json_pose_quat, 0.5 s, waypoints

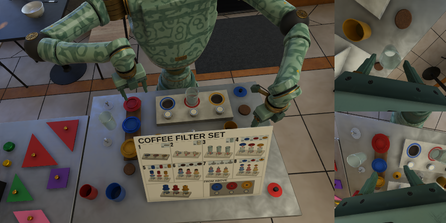R 359 -240 197, 0 0 -100, -19 98 0, 72. L 567 215 94, -1 0 -100, -19 98 0, 76. Base. Camera 867 -176 838, -52 5 -85, 24 97 -9
{"right": {"position": [0.359, -0.240, 0.197], "rotation": [0.001, 0.094, -0.996, 0.000], "gripper": 0.072}, "left": {"position": [0.567, 0.215, 0.094], "rotation": [0.005, 0.095, -0.995, -0.001], "gripper": 0.076}, "base": [0.000, 0.000, 0.000]}

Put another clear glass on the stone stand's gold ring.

{"right": {"rotation": [0.003, 0.093, -0.996, 0.001]}, "left": {"position": [0.568, 0.216, 0.070], "rotation": [0.003, 0.096, -0.995, -0.002], "gripper": 0.066}}
